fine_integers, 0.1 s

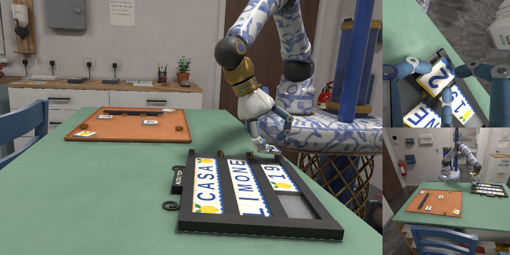R 300 401 46, -48 7 -87, -31 92 24, 43, tips 0 -33 134, 20 11 130, -27 17 134. Base. Camera 593 1081 259, -12 -96 -24, -99 12 4
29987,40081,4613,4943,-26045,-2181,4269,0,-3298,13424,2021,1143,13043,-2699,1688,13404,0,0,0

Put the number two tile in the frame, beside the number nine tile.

30142,40003,4207,4681,-25768,-2458,2779,0,-2791,13191,2075,1193,13043,-2229,1123,13134,2,-1,-2
